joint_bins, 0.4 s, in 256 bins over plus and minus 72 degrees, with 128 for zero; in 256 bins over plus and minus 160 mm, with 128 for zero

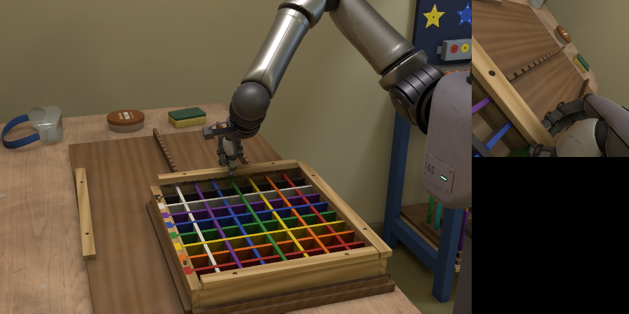R joints 149 35 17 118 -83 -77 141, 427 -279 87, -1 0 -100, 3 -100 0, 16, tips 13 25 104, 20 55 105, 5 54 105, -8 29 52. Torso joints 759. Base. Camera 759 869 636, -26 -88 -40, -96 29 0

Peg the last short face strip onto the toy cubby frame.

129 129 127 129 127 128 128 5 128 128 128 128 128 128 128 128 128 128 128 128 128 128 128 128
